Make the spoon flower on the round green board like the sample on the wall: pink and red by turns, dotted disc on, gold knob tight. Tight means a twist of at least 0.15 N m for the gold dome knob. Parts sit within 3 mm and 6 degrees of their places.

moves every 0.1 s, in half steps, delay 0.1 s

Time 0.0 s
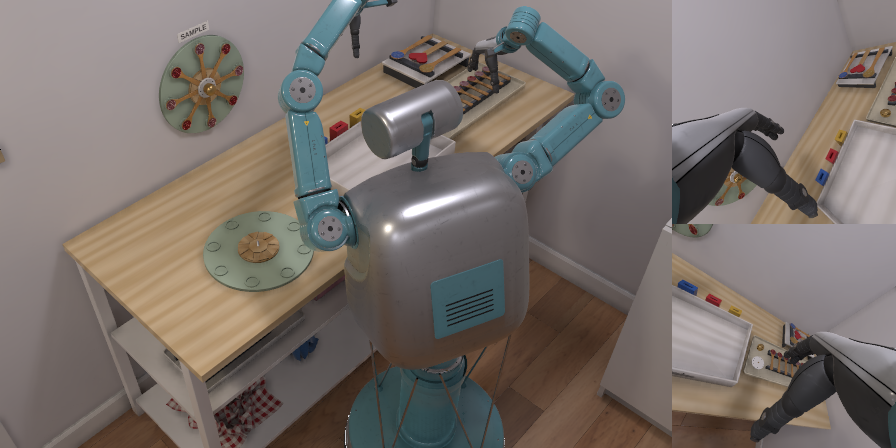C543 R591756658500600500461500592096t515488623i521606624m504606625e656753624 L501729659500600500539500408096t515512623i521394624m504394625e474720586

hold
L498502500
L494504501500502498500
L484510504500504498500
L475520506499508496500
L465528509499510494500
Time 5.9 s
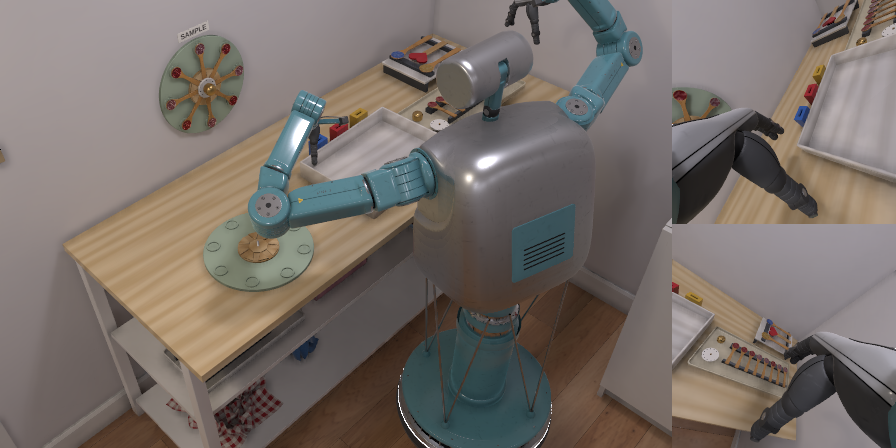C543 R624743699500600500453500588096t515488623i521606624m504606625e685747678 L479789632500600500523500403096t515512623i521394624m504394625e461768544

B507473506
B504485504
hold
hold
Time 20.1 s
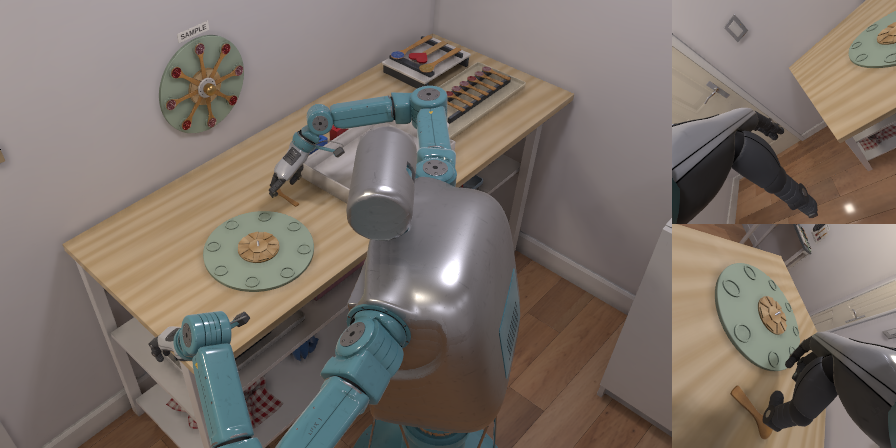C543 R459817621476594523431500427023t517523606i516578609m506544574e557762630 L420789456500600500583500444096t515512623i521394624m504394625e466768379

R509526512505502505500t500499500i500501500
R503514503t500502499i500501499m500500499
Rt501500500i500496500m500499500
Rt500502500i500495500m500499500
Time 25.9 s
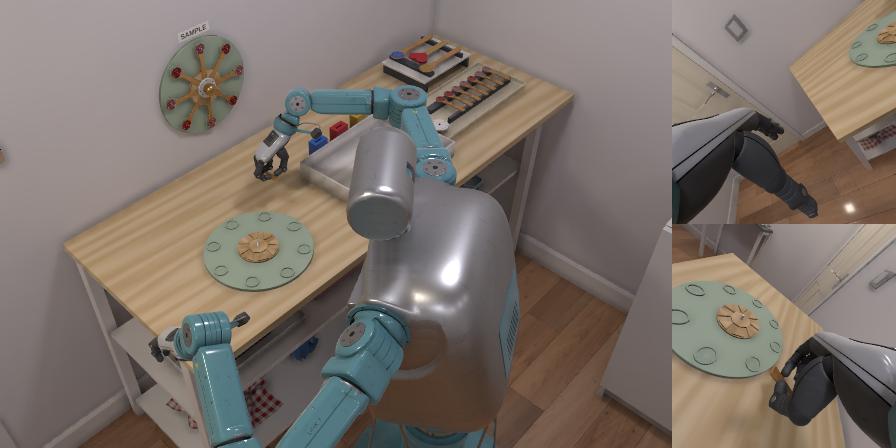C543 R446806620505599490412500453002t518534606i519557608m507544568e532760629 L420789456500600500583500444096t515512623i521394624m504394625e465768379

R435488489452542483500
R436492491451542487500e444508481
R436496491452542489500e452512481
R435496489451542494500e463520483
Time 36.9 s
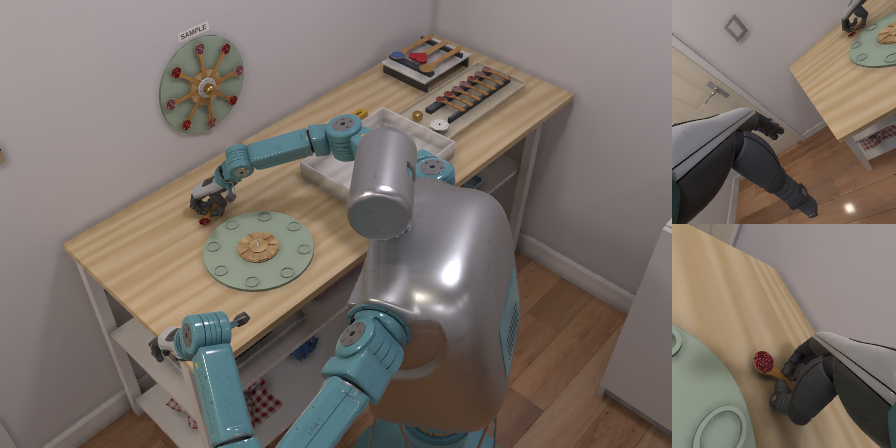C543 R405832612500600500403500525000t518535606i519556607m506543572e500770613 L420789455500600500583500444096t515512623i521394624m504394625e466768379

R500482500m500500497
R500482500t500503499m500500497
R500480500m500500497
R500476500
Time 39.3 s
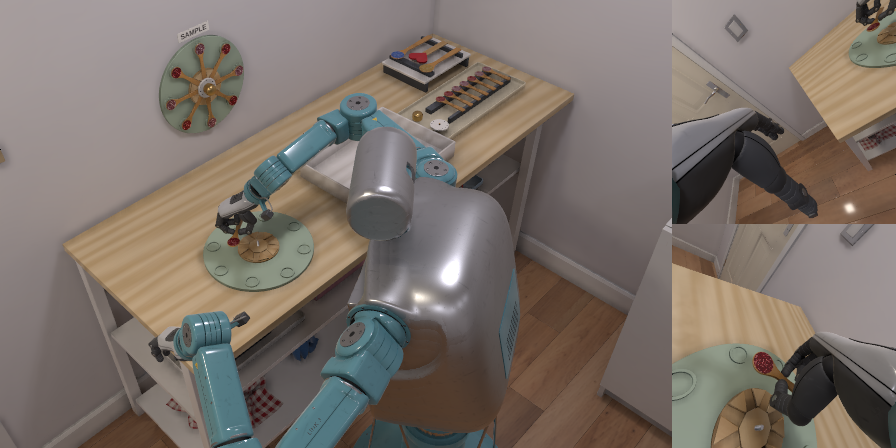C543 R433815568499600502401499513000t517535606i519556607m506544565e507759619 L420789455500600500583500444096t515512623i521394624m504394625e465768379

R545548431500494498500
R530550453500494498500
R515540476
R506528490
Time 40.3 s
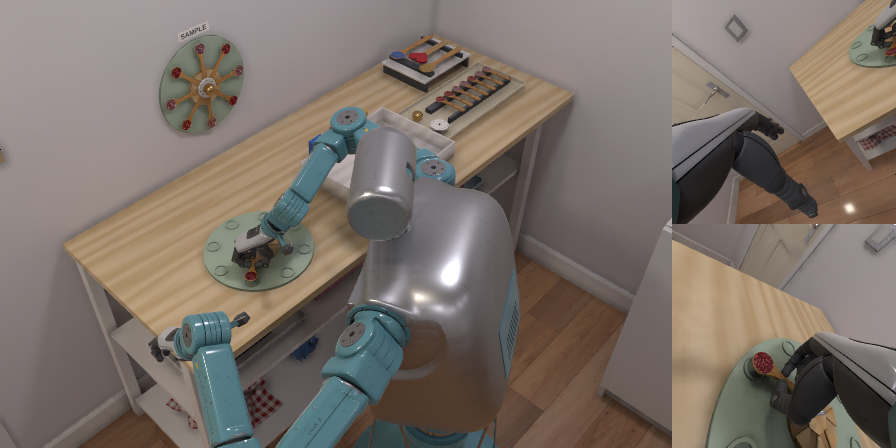C543 R440827557500600502400500509000t517535606i519556607m506544565e503766616 L420789456500600500583500444096t515512623i521394624m504394625e465768379

R502514500
R500510500
hold
hold
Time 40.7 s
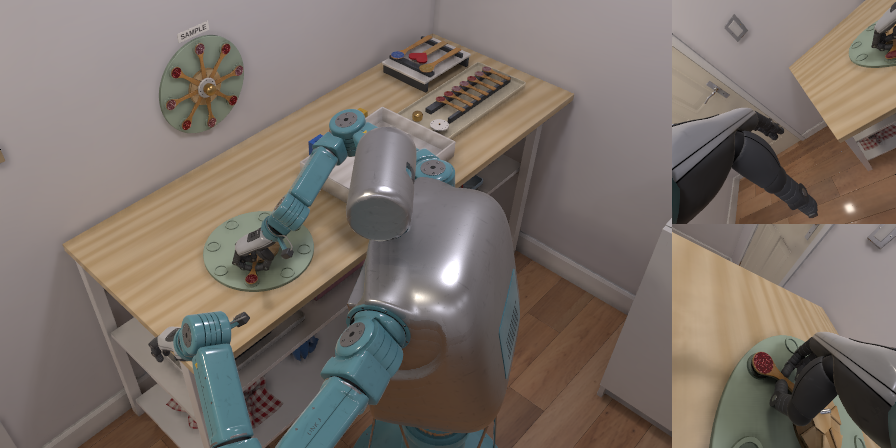C543 R440829557500600502400500510000t517535606i519556607m506544565e502768615 L420789455500600500583500444096t515512623i521394624m504394625e465768379

hold
R500502500t500501500i500498499
Rt499500500i500499500
Rt500499500i500501500
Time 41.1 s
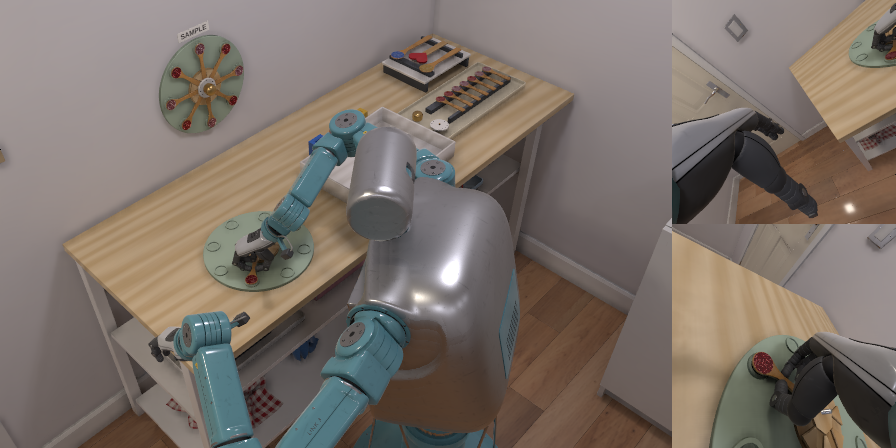C543 R440830557500600502400500510000t517534606i519556608m506544565e502768615 L420789456500600500583500444096t515512623i521394624m504394625e465768379

Rt500498500i500502500
Rt501497501i500503500
Rt500496501i499503500
Rt500494501i499508500m500500504
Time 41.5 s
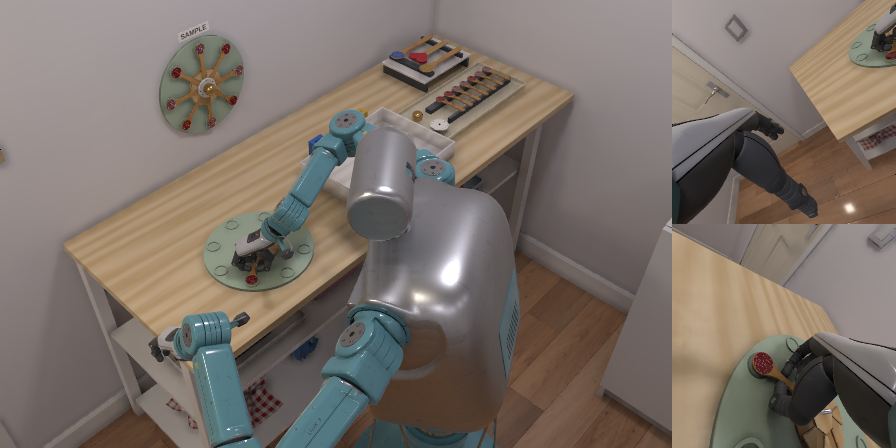C543 R440830557500600502400500510004t518532607i519558608m506544565e502768615 L420789456500600500583500444096t515512623i521394624m504394625e465768379

Rt500497500m500500506
R500492500t500499499m500500506
R500480500t500500499m500500505
R500458500m500500504e501470504
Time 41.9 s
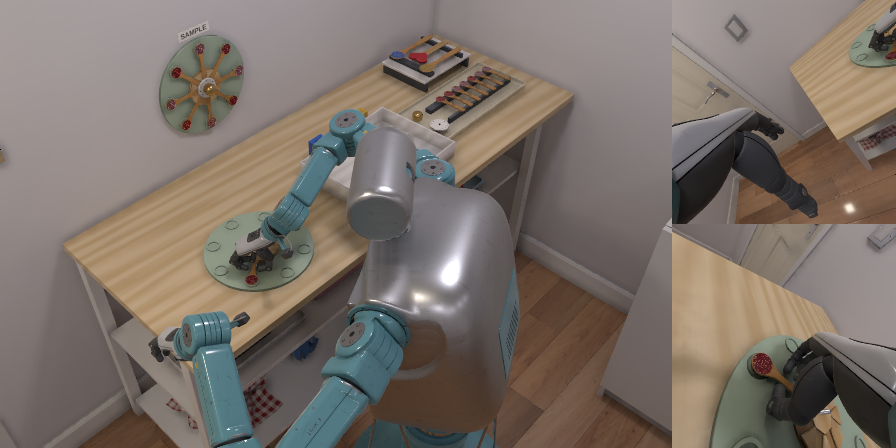C543 R440828557500600502400500510011t517528607i518565608m506543571e502767616 L420789456500600500583500444096t515512623i521394624m504394625e465768379

R500440498
R500438498
R500452500
R500472500
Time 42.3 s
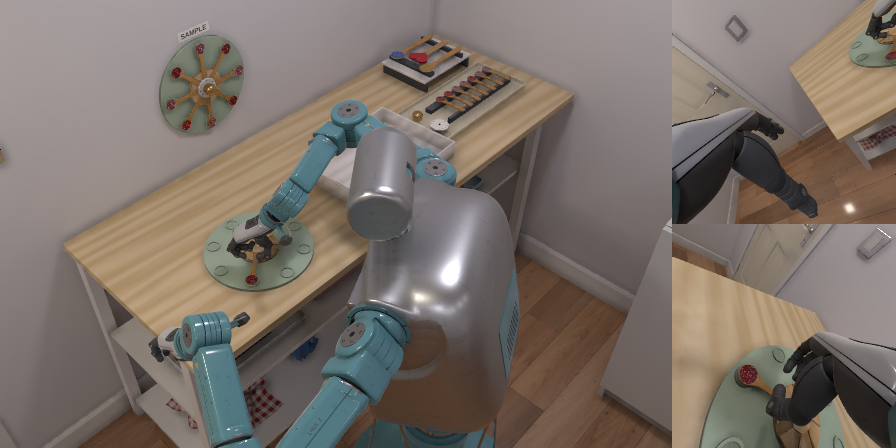C543 R440816556500600502400500510011t517528606i518566608m506543574e503760616 L420789455500600500583500444096t515512623i521394624m504394625e465768379

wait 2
R500500500
hold
Rt500498504i499504506m500500504
Rt500487514i499516515m499505523
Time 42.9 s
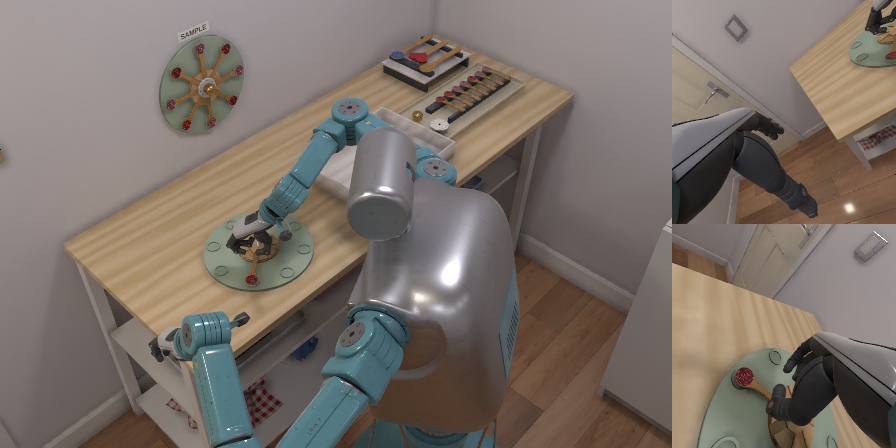C543 R441815556500600502400500510011t517528606i518566608m506543574e503760616 L420789456500600500583500444096t515512623i521394624m504394625e465768379

Rt501476518i502530517m498528544
Rt501467513i505532510m499552545
Rt498472504i506523502m499553528
Rt497483499i505510499m502539509
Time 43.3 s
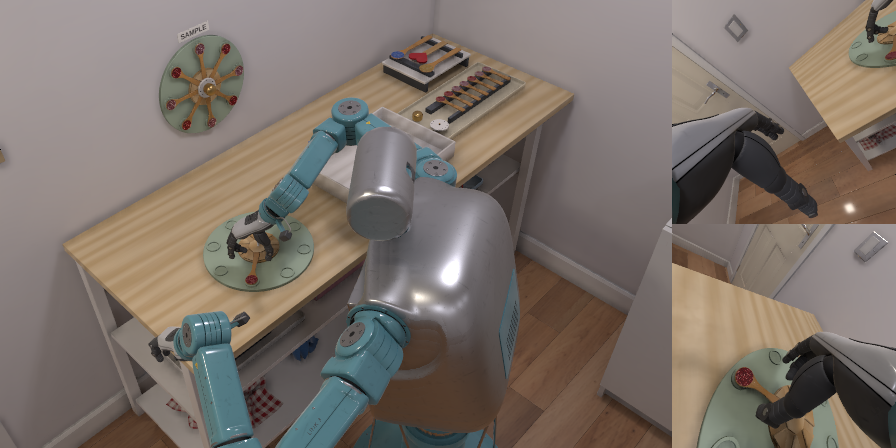C543 R441815556500600502400500510074t518500625i520599626m504578623e503760616 L420789456500600500583500444096t515512623i521394624m504394625e465768379

Rt497492498i503504499m502519500
Rt499497499
R503494505500496500500t500505501i501498501m501498499
R523470535498474500500t500511501i500491501m500490500
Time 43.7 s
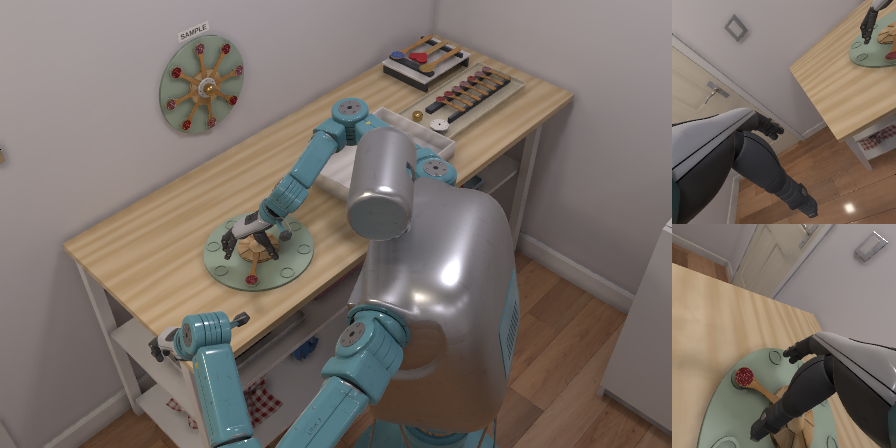C543 R441814557500600502400500509096t515489623i524606624m506605625e503759617 L420789455500600500583500444096t515512623i521394624m504394625e465768379

R544446567496450499500t500512501i500489501m500488500
R555454579496446499500t500512500i500488500m500488500
R549476572496454501500t500512500i500489500m500488500e613490540
R530492544498472500500t500512500i500489500m500488500e569496520
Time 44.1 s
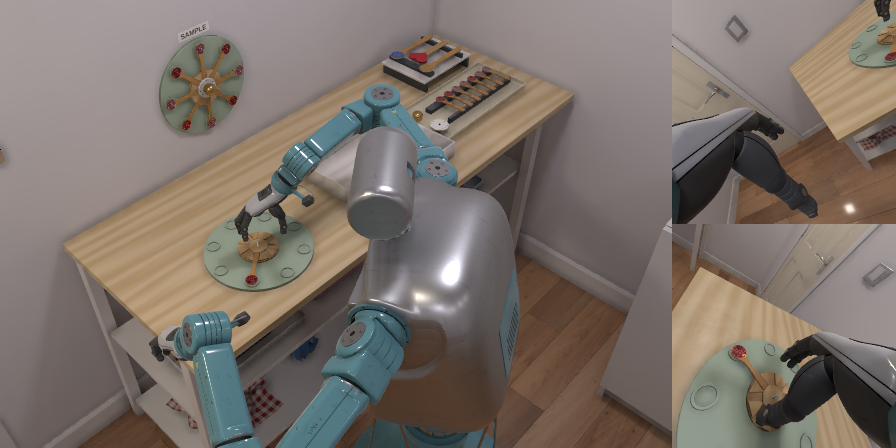C543 R451806571499600500403499474071t516504624i524590626m506590625e528756628 L420789456500600500583500444096t515512623i521394624m504394625e466768379

Rt500513500i500489500m500488500
R500500502t500512500i500489500m500488500
Rt500510500i500488500m500488500
R500500500t500499500i500499500m500499500
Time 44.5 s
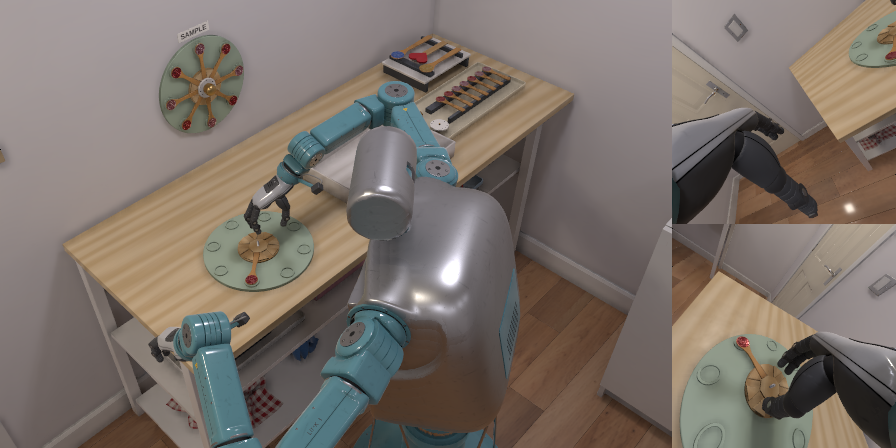C543 R452806573499600500405499470045t515517625i524578626m506577625e531756629 L420789455500600500583500444096t515512623i521394624m504394625e466768379

Rt500503499i500497499m500498499
Rt500502500i500496500m500497500 B500498498
B501492492
Rt500504500i500496500 B502483482
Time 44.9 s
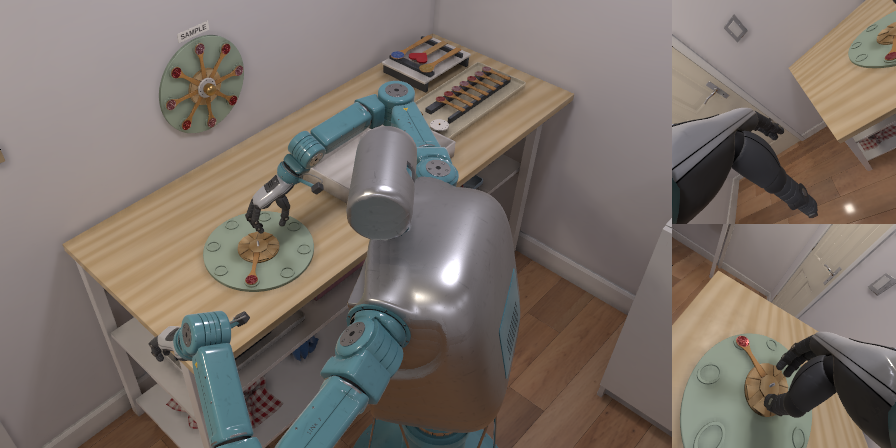C543 R453805575499600500404499471036t516521624i524572626m506571625e532756630 L420789458500600500582500443096t515512623i521394624m504394625e465768381

B502472472
Rt500501500i500499500 B502463463
Rt500502500i500499500m500499500 B503455455
Rt500505499i500497499m500497499 B503448447
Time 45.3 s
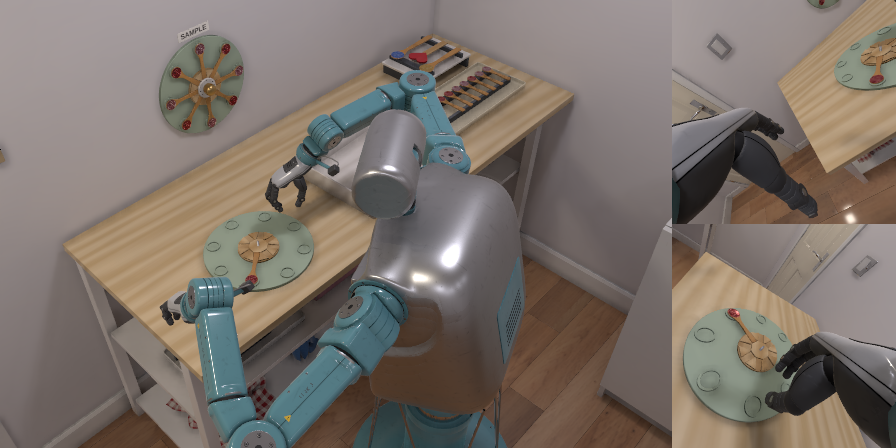C543 R468806600499600500402499482032t516523624i524570625m506570625e552756646 L421789487501600500575500434096t515512623i521394624m504394625e458768406

Rt500501500i500499500m500499500 B503442442
Ri500501500m500501500 B503438437
B503435434
Ri500501500m500501500 B503434432
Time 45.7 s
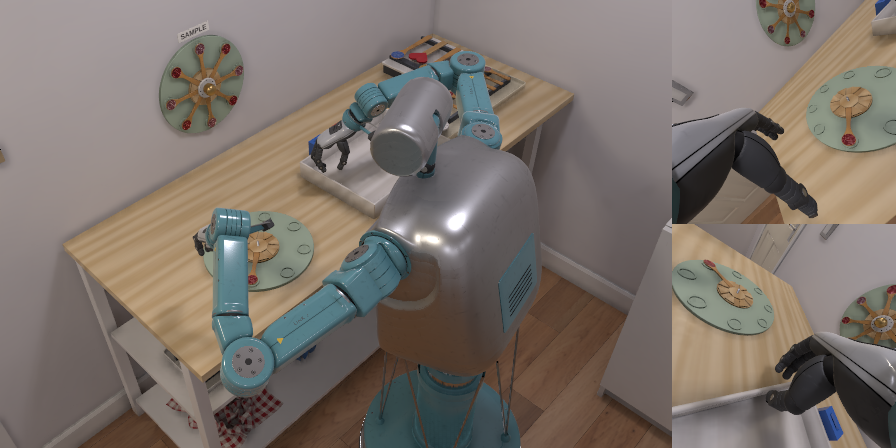C543 R499806641499600500400499501030t515525624i524570625m506570625e591756669 L432789539501600500561500421096t515512623i521394624m504394625e452768452

B503434432
B502435434
B502437437
B503441441
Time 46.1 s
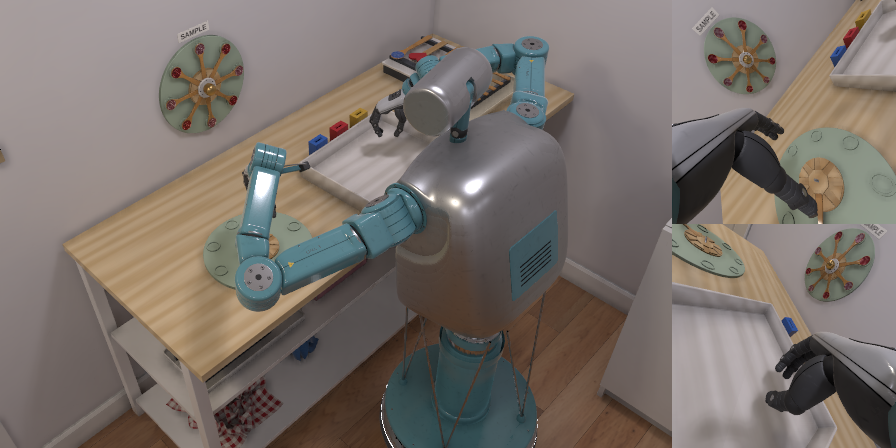C543 R541806676499600500402499521031t515524624i524570625m506570625e637756685 L455789590500600500544499410096t515512623i521394624m504394625e457768501

B503447446
B503454453
B502462461
B502471470
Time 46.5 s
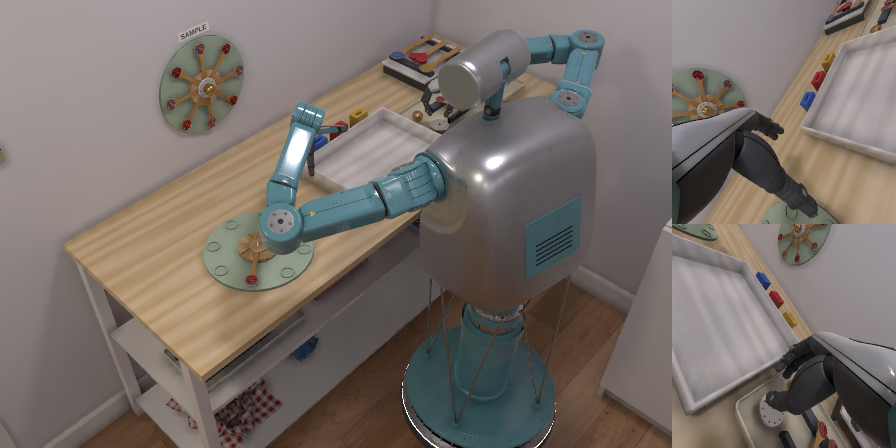C543 R572806694499600500406499534031t515524624i524570625m506570625e665756690 L475789621500600499532499405096t515512623i521394624m504394625e464768529

B502480479
B501490489
hold
hold
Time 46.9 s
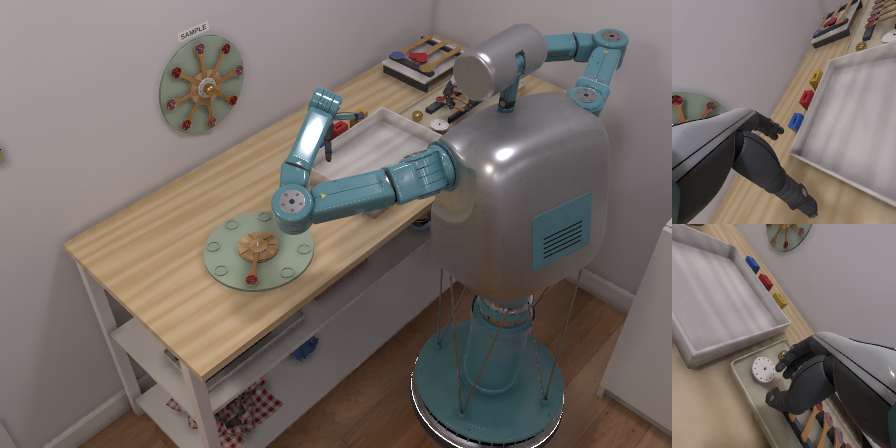C543 R585806700499600500408499539031t515524624i524570625m506570625e681756691 L484789632500600500526500404096t515512623i521394624m504394625e469768544

hold
hold
hold
hold
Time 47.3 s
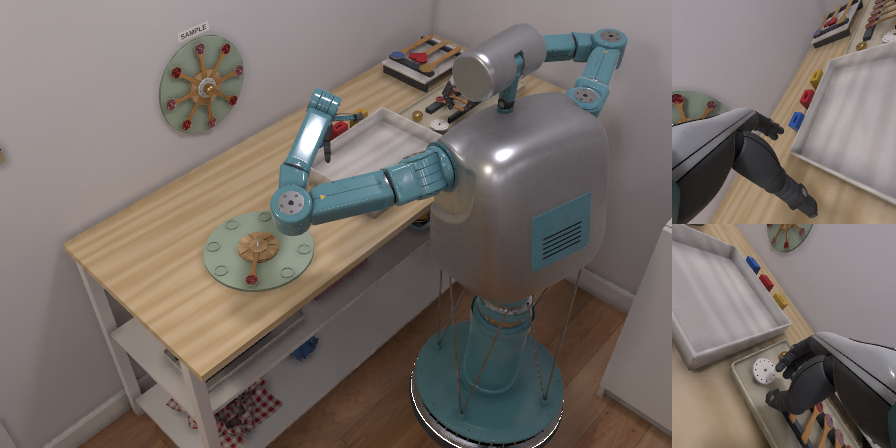C543 R585806700499600500408499539031t515524624i524570625m506570625e680756691 L484789631500600500526500404096t515512623i521394624m504394625e469768543

R500500506
R500502516500498500500
R499504529500492500500
R498506542500482500500
R499510552500466500500
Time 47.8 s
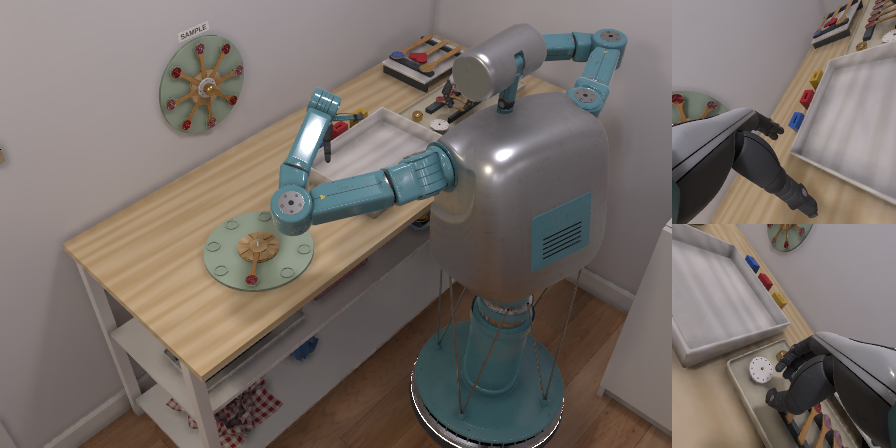C543 R585806704499600500406499535031t515524624i524570625m506570625e680757691 L484789631500600500526500404096t515512623i521394624m504394625e469768544

R499514560500450500500
R497516561500436498500
R496516559501428498500
R498516556502420500500
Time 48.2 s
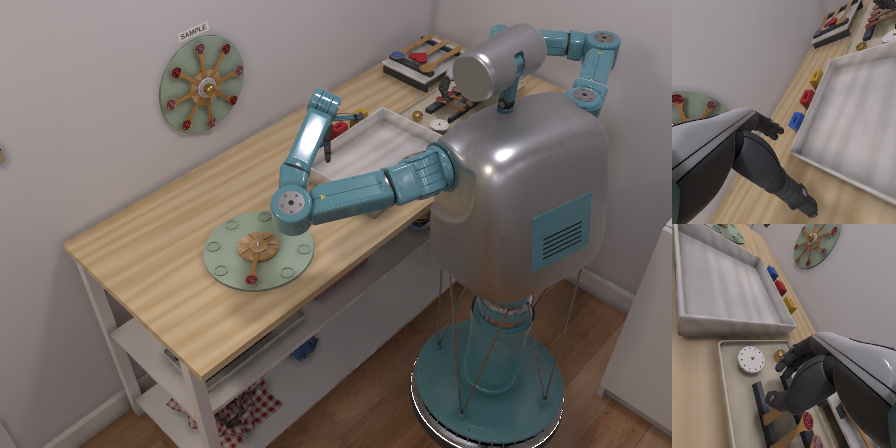C543 R584809717501600499400501497031t515524624i524570625m506570625e672760695 L484789631500600500526500404096t515512623i521394624m504394625e469768544

R500520556500412500500
R498524548500416502500
R497524538500428502500
R500520525502450500500
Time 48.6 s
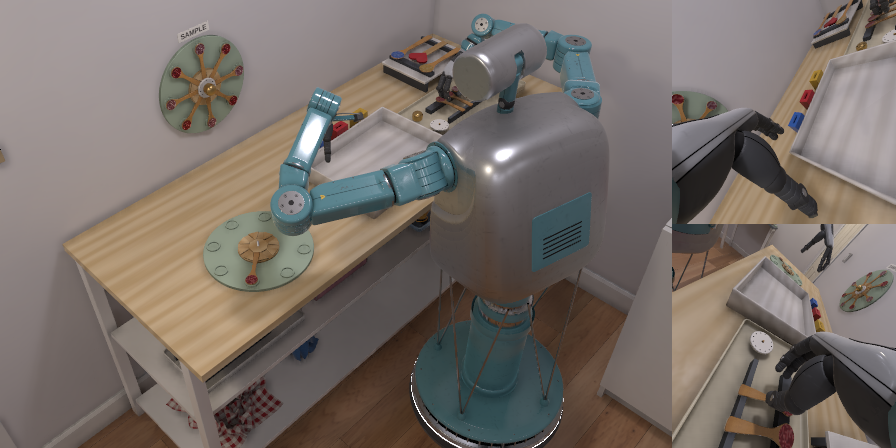C543 R584813727500600499416499446031t515524624i524570625m506570625e657765699 L484789632500600500526500404096t515512623i521394624m504394625e469768544

R499514513
R501510506
hold
hold
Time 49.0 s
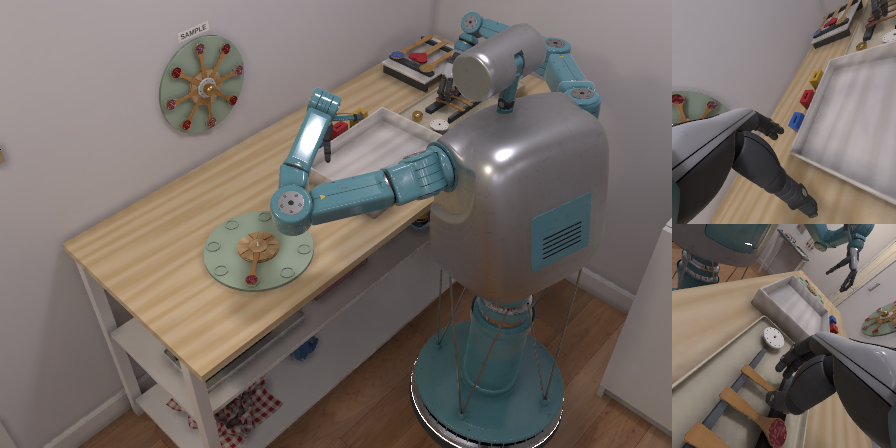C543 R584816730500600500430500429031t515524624i524570625m506570625e646766699 L484789631500600500526500404096t515512623i521394624m504394625e469768544

hold
R500514498500498500500t500503500i500497500m500497500
R498530499t500505500i500496500m500495500
R498534499i500496500
